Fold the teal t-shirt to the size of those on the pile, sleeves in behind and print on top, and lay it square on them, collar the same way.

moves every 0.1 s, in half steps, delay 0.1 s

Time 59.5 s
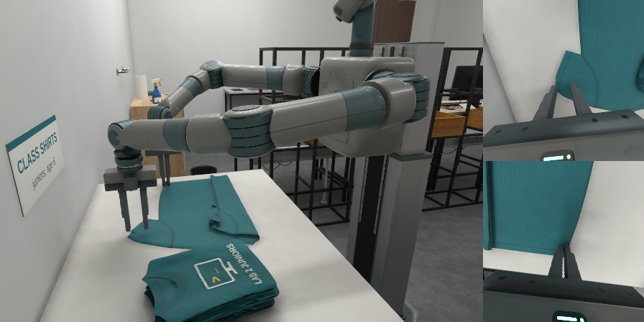C519 R424619539500600500403500475006e468518605 L425614450500600500597500525035e503536416

L507524507
L505518503
L504512501
L502506500
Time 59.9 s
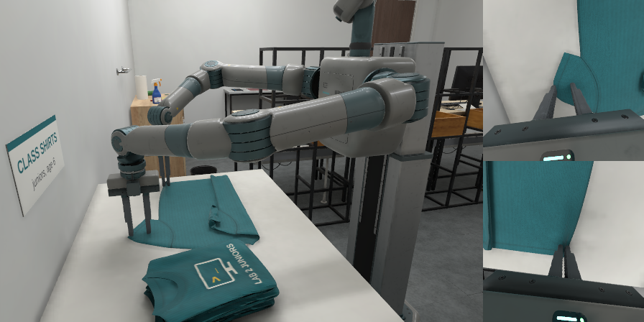C519 R424619539500600500403500475006e468518605 L426619451500600500597500525035e503538416

hold
hold
L506502499
L508502501500500500493
L510502500
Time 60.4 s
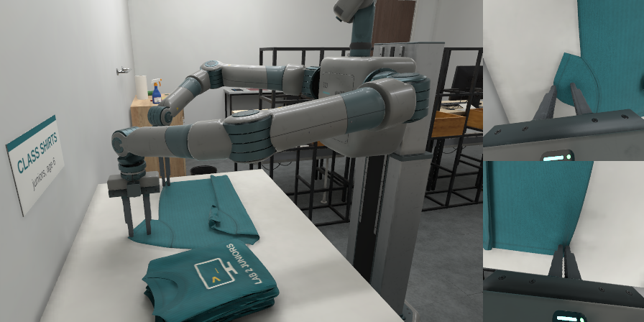C519 R424619539500600500403500475006e468519605 L426619451500600500597500525034e503538416

L510500500500500500494
L510500500
L510502500500500500494
L510502500
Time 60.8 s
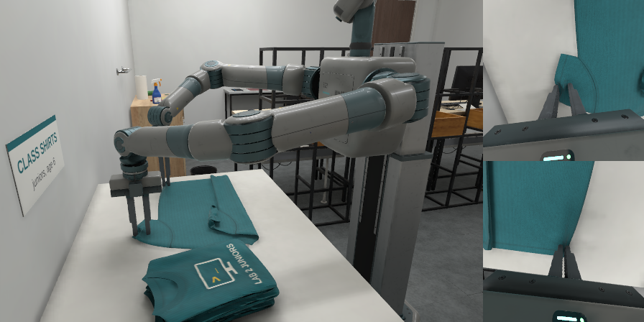C519 R424619539500600500403500475006e468519605 L427619451500600500597500525017e503538414

L510502500500500500494
L510502500
L510502500502500500496
L510502500
